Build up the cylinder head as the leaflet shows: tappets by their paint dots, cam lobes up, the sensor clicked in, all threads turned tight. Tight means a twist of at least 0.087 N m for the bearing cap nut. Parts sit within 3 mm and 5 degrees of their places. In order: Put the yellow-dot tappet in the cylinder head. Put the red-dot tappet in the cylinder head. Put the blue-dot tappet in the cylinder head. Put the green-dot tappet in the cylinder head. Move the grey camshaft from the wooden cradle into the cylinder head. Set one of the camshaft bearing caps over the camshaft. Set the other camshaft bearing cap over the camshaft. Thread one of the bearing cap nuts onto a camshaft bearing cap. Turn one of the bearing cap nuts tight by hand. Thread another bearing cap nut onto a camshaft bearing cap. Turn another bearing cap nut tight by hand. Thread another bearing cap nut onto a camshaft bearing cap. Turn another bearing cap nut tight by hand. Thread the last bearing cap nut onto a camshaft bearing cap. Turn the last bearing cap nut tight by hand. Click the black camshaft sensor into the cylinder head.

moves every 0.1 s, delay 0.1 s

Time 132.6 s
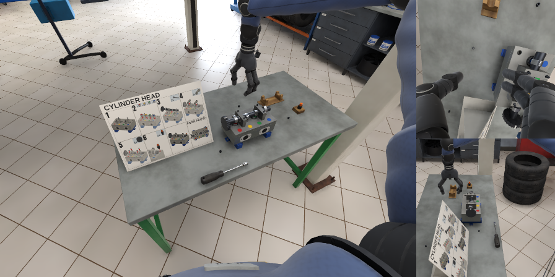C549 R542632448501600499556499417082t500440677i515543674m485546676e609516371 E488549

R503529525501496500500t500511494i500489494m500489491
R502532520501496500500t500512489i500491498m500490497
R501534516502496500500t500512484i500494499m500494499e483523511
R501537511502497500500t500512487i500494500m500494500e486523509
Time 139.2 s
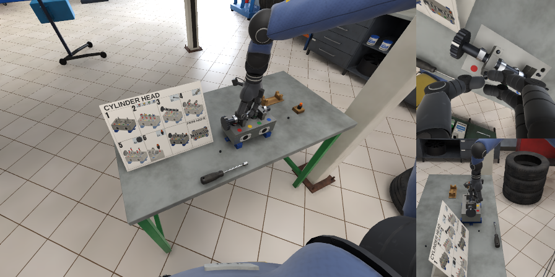C549 R542637402500600500564500577000t500487658i515512661m485506658e630506356 E488549

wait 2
R499500499
R499502498i500493496
R499503498
R499503498
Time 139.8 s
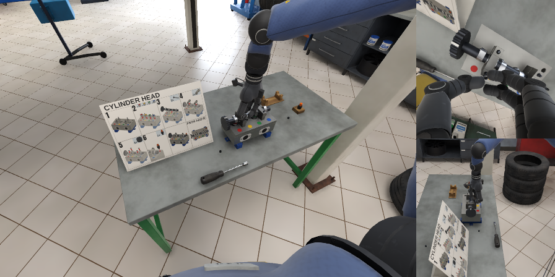C549 R542637402500600500564500577000t500487658i515512661m485506658e630506357 E488549

R499502499
R499502499e503511502
R499502499e505515502
R500503499e506516502
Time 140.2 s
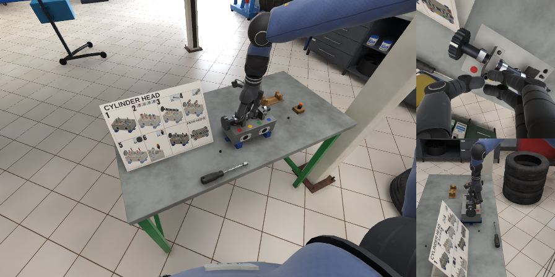C549 R542639402500600500564500577000t500487658i515512661m485506658e630508357 E488549

Re504512502
hold
hold
hold
R498499498500520500500t500507497i500491496m500498499
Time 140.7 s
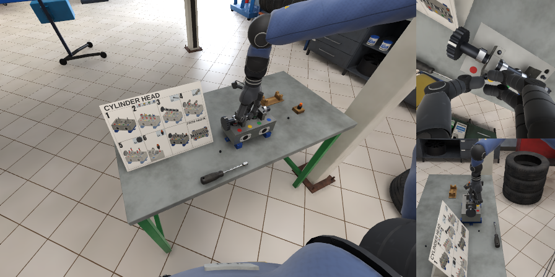C549 R542640402500600500564500577000t500487659i515512660m485506658e631512358 E488549

R497499497500540500500t500508496i500490495m500497499
R496499497500548500500e501510502
R496499498500548500500i500489494m500498499e500507502
R496499498500547500500e500508502
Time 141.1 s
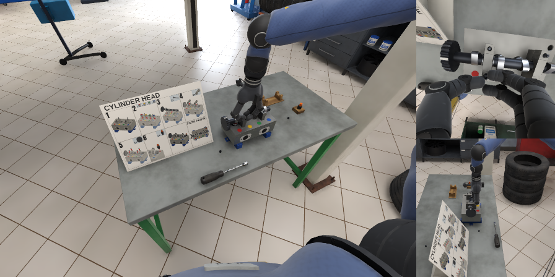C549 R541640401500600500592500540000t500487659i515512661m485504657e632515358 E488549

R496499499500547500500e501510502
R496499500500548500500e501510502
R496499500500549500500e499510503
R496499501500548499500e501510503
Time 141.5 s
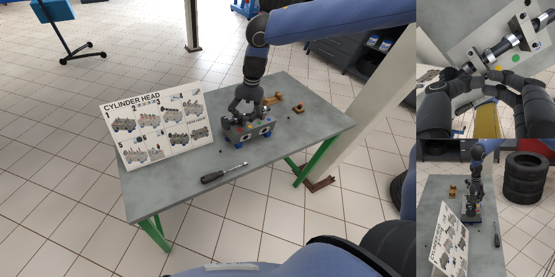C549 R540640401500600500596500471000t500487659i515512661m485503657e632517359 E488549

R497499501500548500500e501510502
R497499501500548500500
R498499502500548500500
R498499502500548500500e502508501
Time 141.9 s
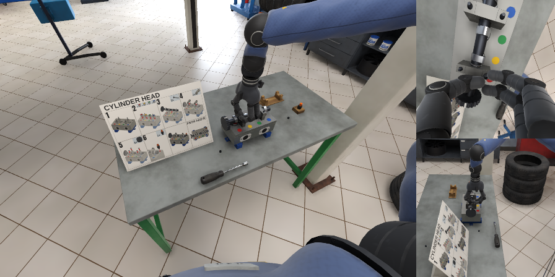C549 R539640402500600500552500415000t500487659i515512661m485503657e632521360 E488549

R499499502500549499500
R499499502500550499500
R500499502501549500500e502507500
R500499502501550500500
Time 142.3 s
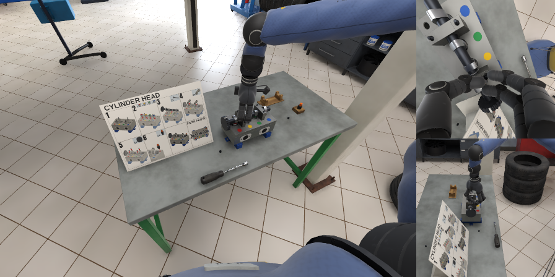C549 R539640403501600500482500402000t500487659i515512661m485503657e632524361 E488549

R501499501500550500500
R501499501500550500500e505509499
R502499501500549500500
R502499500500548500500
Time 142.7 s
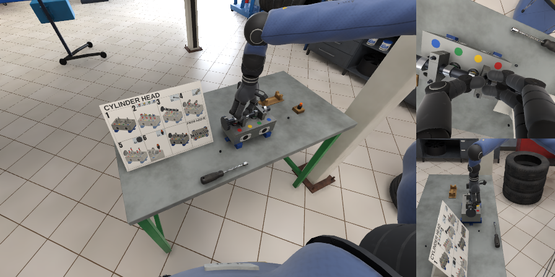C549 R539640404500600500420500440000t500487659i515512661m485503657e633527360 E488549

R502499500500548500500e503506499
R502499499500548500500
R502499499501548500500
R502499498500548500500e505508498
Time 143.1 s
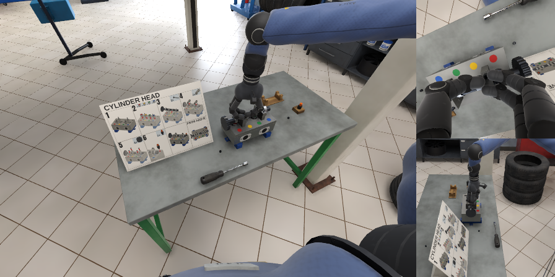C549 R541640405500600500400500508000t500487659i515512661m485503657e635529360 E488549

R502499498500547500500
R501499497500546499500e500493499
R501499497500546499500e499490499
R500499497500548500500
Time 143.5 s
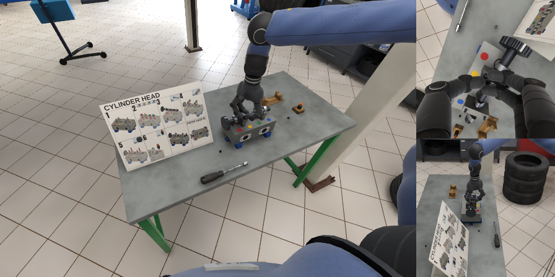C549 R542640404500600500429500570000t500487659i515512661m485503657e636530359 E488549

R500499497500542500500e505505498
R500497497500524500500e500497499
R499496499500508500500
R499496499e500496499
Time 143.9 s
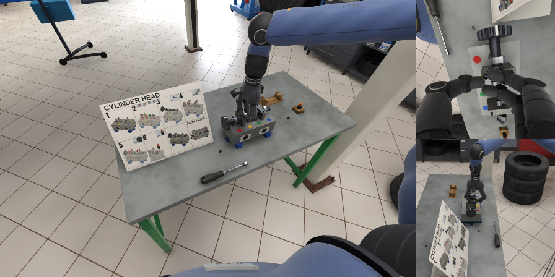C549 R542640403500600500476500597000t500487659i515512661m485503657e636529359 E488549

hold
Rt500509495i500488493m500499500
hold
hold
hold
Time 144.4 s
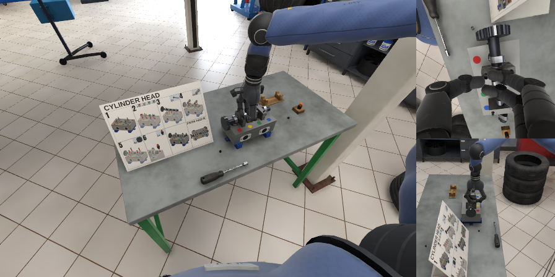C549 R542640403500600500479500598000t500487660i515512661m485503657e636527359 E488549

R499498499t500506497i500492496e501498499
R499499499500497500500t500501499i500498499e499491499
R499499500500481500500t500499500i500501500m500501500e495485500
R498499501500465500500t500497500i500503500m500503500
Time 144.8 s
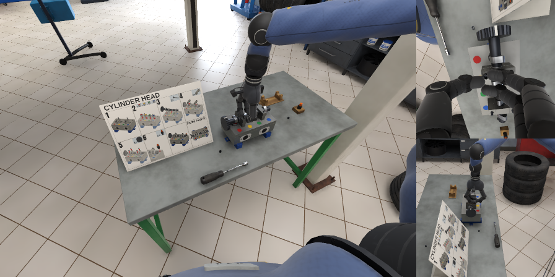C549 R542640403500600500474500597000t500487660i515512661m485503657e635525359 E488549

R498499501500457500500t500496500i500504500m500505500e495493501
R498500501500454500500t500494500i500506500m500509501
R497498501500452500500t500497499i500503499m500509502e496494501
R497498498500451500500i500501499m500508502
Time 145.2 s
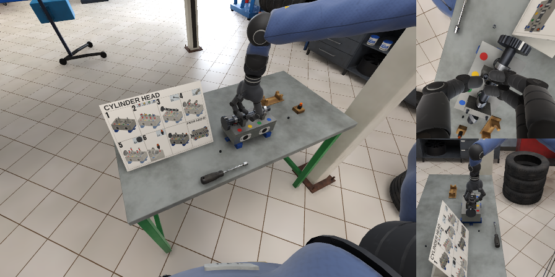C549 R542640404500600500421500561008t500482660i515516661m485509657e633520359 E488549

R496498496501450500500m500505502e497493500
R498498495500450500500e499493499
R499497495500450500500e498493499
R500498495500451500500e502501499
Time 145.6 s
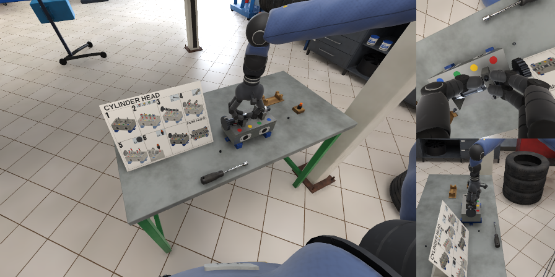C549 R541640403500600500400500491012t500482659i515517661m485515659e632517359 E488549

R501498495500454500500
R503498496500454500500
R504498498500453500500t500501500
R503498500500453500500e500494498
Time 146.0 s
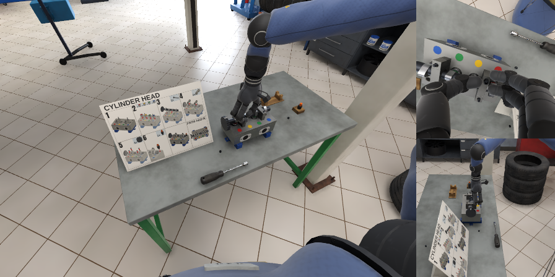C549 R542640402500600500430500429012t500482659i515517661m485515660e633516358 E488549

R501498501500453500500
R500498502500452500500e496493500
R499499502500452500500
R499498503501451500500e494493501
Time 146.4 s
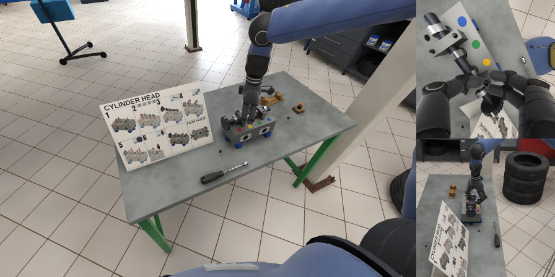C549 R543640403500600500494500400011t500483659i515517661m485515660e632513358 E488549

R498498503501452500500
R497498502500453500500
R497499501500452500500e493493502
R496498501500451500500
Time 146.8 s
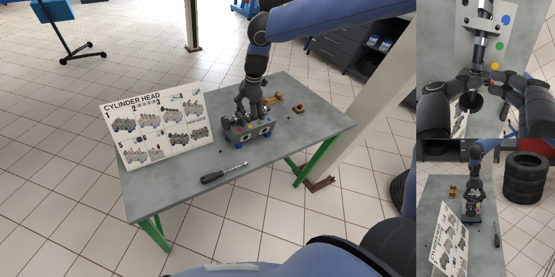C549 R542640405500600500561500421011t500483659i515517661m485515660e629509358 E488549

R495498500500450500500e493491501
R495498500500451500500e492491501
R496498499500450500500e492491501
R495498499500450500500e493491501
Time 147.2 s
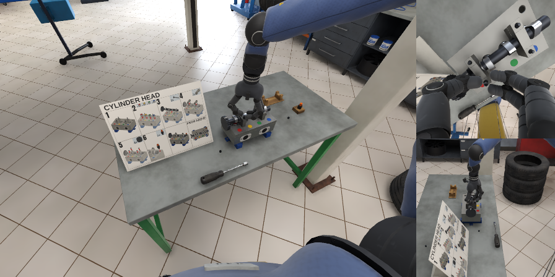C549 R540640405501600500599499483011t500483659i515517661m485515660e625504358 E488549

R496499497500451500500e493491501
R496499497500463501500e495494500
R498498498500483500500e499499500
hold
